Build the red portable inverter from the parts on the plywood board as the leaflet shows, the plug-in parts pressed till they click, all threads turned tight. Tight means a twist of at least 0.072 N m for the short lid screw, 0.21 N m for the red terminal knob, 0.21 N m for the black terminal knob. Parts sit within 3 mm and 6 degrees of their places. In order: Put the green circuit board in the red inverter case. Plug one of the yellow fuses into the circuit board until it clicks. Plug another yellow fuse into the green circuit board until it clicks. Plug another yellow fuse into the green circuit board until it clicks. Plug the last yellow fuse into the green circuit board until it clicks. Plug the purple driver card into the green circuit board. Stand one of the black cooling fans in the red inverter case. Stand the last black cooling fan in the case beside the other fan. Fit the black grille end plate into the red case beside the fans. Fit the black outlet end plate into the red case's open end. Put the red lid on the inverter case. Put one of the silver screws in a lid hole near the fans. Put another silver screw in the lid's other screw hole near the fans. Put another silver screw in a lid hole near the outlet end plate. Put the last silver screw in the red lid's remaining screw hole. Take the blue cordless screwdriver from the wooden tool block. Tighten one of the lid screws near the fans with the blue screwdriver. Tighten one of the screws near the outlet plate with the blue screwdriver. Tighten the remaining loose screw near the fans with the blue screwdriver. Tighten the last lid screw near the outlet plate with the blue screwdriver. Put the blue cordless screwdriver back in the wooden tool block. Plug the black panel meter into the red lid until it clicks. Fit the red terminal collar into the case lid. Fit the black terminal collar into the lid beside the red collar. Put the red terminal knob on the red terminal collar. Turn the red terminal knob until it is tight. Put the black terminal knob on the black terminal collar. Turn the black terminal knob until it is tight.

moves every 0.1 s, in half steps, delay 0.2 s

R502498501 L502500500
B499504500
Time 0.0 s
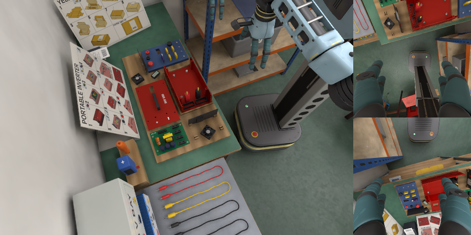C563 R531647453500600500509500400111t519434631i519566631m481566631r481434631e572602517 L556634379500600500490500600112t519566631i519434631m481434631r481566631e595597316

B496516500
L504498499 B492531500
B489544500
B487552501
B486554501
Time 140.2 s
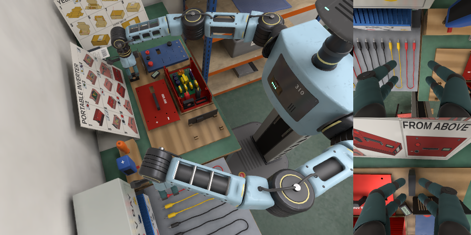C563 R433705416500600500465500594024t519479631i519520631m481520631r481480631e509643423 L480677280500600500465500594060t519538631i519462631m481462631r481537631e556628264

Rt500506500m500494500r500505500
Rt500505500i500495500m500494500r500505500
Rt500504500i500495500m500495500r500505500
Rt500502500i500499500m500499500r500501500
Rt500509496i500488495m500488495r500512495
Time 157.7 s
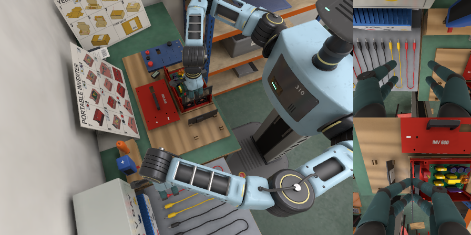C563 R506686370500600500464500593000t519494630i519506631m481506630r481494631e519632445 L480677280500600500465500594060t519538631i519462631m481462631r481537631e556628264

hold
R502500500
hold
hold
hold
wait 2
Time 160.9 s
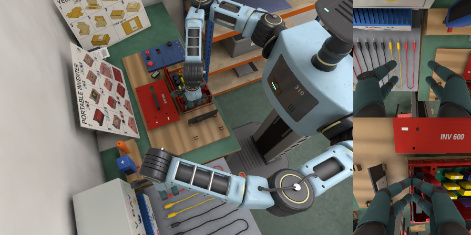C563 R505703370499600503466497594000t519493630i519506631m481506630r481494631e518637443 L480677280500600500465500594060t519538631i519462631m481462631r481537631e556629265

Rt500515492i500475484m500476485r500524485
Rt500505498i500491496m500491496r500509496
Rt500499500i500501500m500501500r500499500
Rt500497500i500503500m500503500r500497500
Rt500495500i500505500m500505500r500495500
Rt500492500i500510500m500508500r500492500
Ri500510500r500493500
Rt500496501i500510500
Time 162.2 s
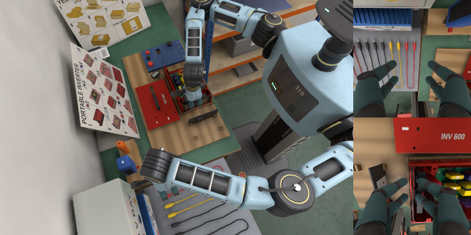C563 R505702370499600503466497594020t519484631i519520631m481516631r481484631e518636443 L480677279500600500465500594060t519538631i519462631m481462631r481537631e556629265

R534472479i500497500
R564486459498498499500i500499500
R587496445
R593502442495496497500
R579508451e477494448
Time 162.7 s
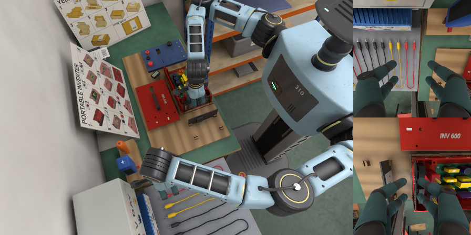C563 R511696366499600502466497594020t519482631i519518631m481518631r481482631e516635440 L480677280500600500465500594060t519538631i519462631m481462631r481537631e556629265

R559514465
R534516479498500499500
R516514492
R505508497
R502504500
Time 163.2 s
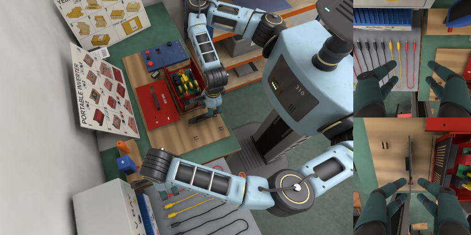C563 R525699357500600501464499593020t519482631i519518631m481518631r481482631e512634432 L481677279500600500465500594060t519538631i519462631m481462631r481537631e556628265

hold
hold
hold
R500514500498500500500
R500530500498500499500
R500536500498500499500
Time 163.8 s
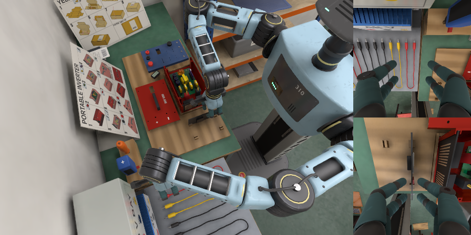C563 R525699357500600500464500593020t519482631i519518631m481518631r481482631e512635432 L481677279500600500465500594060t519538631i519462631m481462631r481537631e556628265

R500530500
R502518500498500500500
R502510500t500506500i500495500m500495500r500505500
hold
R502502500t500506500i500495500m500495500r500505500
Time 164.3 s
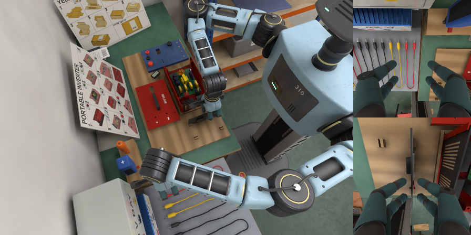C563 R524705357501600499464501593020t519482631i519518631m481518631r481482631e512638432 L480677279500600500465500594060t519538631i519462631m481462631r481537631e556628265

Rt500506500i500495500m500495500r500505500
Rt500506500i500495500m500495500r500505500
Rt500506500i500495500m500495500r500505500
Rt500505500i500495500m500495500r500505500
Rt500502500i500495500m500495500r500505500
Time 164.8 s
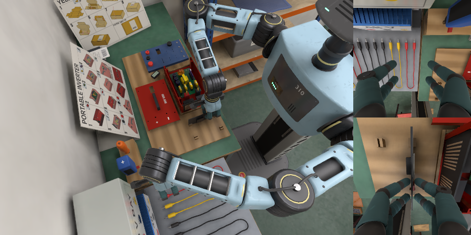C563 R524706357501600499464502593003t519491632i519511631m481511631r481489631e512638432 L480677279500600500465500594060t519538631i519462631m481462631r481537631e556628265

Rt500505497i500494497m500494497r500506497
Rt500514492i500481490m500482490r500517490
Rt500521487i500471481m500471481r500528481
Rt500523486i500468478m500469478r500530479
R502494501t500522487
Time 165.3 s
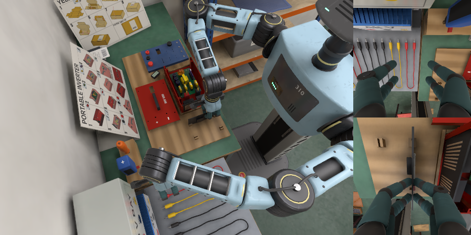C563 R524706357501600499464502593000t519494631i519508631m481508631r481493631e512638432 L481677279500600500465500594060t519538631i519462631m481462631r481537631e556628265

R502478501t500521487m500470479
R502454500
R502428500r500529480
R500410502
R498400509
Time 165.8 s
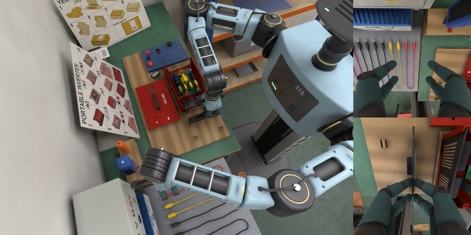C563 R524700357501600498464502593000t519495630i519507631m481507630r481494630e512636433 L480677279500600500465500594060t519538631i519462631m481462631r481537631e556628265

R494402524
R480424561
R467450597e557494595
R455474625
R450488636
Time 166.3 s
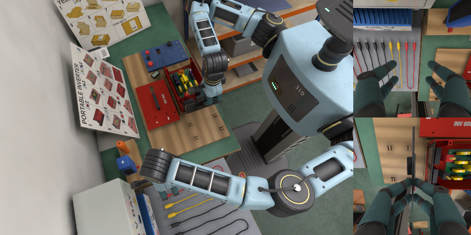C563 R522683363500600498464502593000t519495630i519507631m481507630r481494630e516630438 L481677279500600500465500594060t519538631i519462631m481462631r481537631e556628265

R450496638
R450500638504500501500
R450500638
R450500638
R450498638
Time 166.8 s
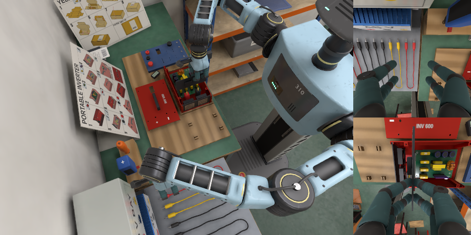C563 R511681392501600498464502593000t519495630i519507631m481507630r481494630e535635462 L480677280500600500465500594060t519538631i519462631m481462631r481537631e556628265

R450500638
R452506638
R456514629504500501500
R468526595
R483534556e519510503
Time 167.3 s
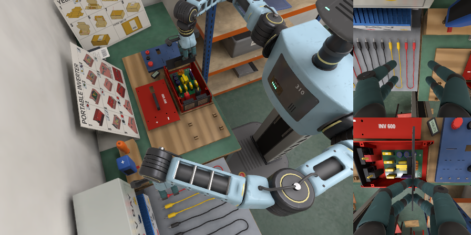C563 R499682424501600498464502593000t519495630i519507631m481507630r481494630e557641473 L480677280500600500465500594060t519538631i519462631m481462631r481537631e556628265

R493532522
R500524506
R502514501
hold
Rt500520488i500468477r500528481
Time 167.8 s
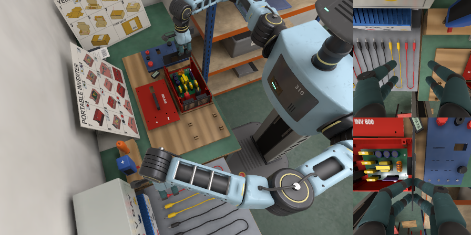C563 R496688431501600500464501593000t519495630i519507631m481507630r481494630e559642474 L480677280500600500465500594060t519538631i519462631m481462631r481537631e556629265

R502498500
R501498498
hold
hold
hold
R504496499499500504500
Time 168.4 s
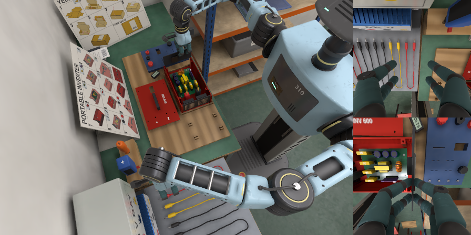C563 R496689431500600500464500593000t519495630i519507631m481507630r481494630e559642474 L480677280500600500465500594060t519538631i519462631m481462631r481537631e556629265

R506496499500500508500
R506496499499500511500
R505496497499498511500
R506496499498498509500
R505496497498498509500
R505498497
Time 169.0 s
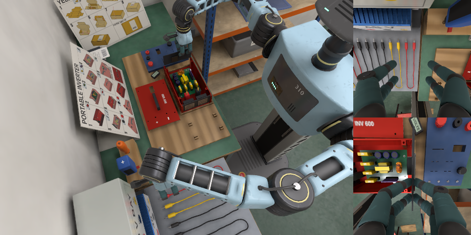C563 R497688431495600499464499593000t519495630i519507631m481507630r481494630e562642474 L481677280500600500465500594060t519538631i519462631m481462631r481537631e556629265

R504502499
R504504499
R502506500
R502506500
R502506500500500502500
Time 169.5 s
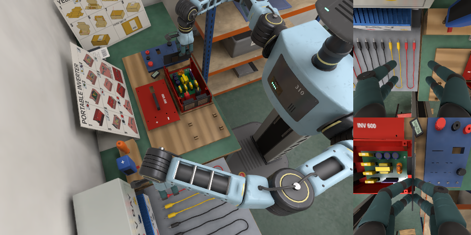C563 R497689431492600498463498593000t519495630i519507631m481507630r481494630e564643475 L481677280500600500465500594060t519538631i519462631m481462631r481537631e556629265

hold
R504502499
hold
hold
hold
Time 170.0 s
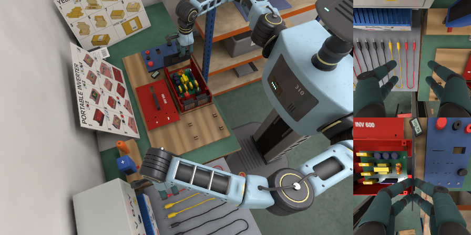C563 R497690431491600499463498593000t519495630i519507631m481507630r481494630e565643475 L480677280500600500465500594060t519538631i519462631m481462631r481537631e556629265

hold
R504496499
R506496500
hold
R506498499
R504500499501500498500
R501500498503500495500
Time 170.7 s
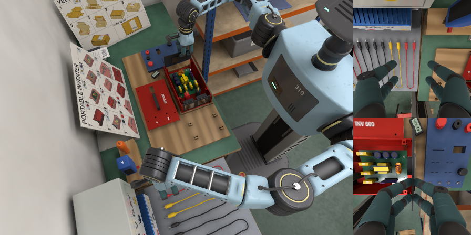C563 R498690431491600499463498593000t519495630i519507631m481507630r481494630e565643475 L481677280500600500465500594060t519538631i519462631m481462631r481537631e556629265

R500502498502500493500
R497502497502500493500
R499502496502500493500
R500500498503500495500
R500500498503500495500
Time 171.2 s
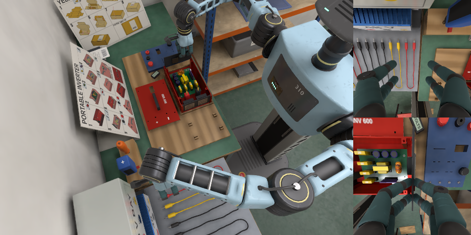C563 R497691431496600500463498593000t519495630i519507631m481507630r481494630e562642474 L480677280500600500465500594060t519538631i519462631m481462631r481537631e556629265

R500502498
R501504498
R501504498
R501504498500500500500
hold
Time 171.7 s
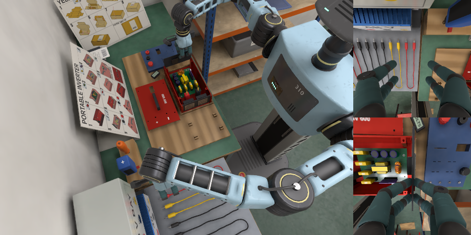C563 R497692430498600501463498593000t519495630i519507631m481507630r481494630e560642474 L480677280500600500465500594060t519538631i519462631m481462631r481537631e556629265

R501502498t500520489i500468476m500470479
R502500500
hold
hold
hold
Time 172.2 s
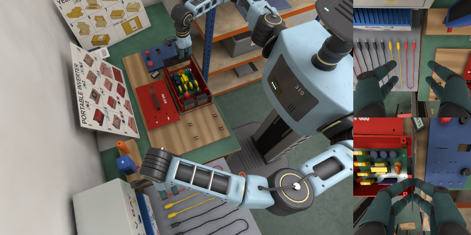C563 R496693430499600502463498593000t519495630i519507630m481507630r481494630e560642474 L480677280500600500465500594060t519538631i519462631m481462631r481537631e556629265

R502510500
R502522500
R502534500
R503536497
R503534497
R504532499
